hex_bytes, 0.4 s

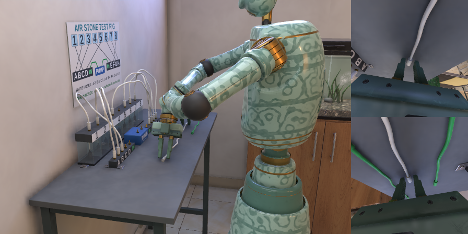R 50 484 1573, 14 86 48, -96 1 27, 22. L -44 485 1152, -12 87 -49, 97 0 -23, 22. Base. Camera 1304, 0 28 96, 100 0 0

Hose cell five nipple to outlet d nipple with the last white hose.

80B803815800800800FFF80A7FE8107F77FD802FFF800800800
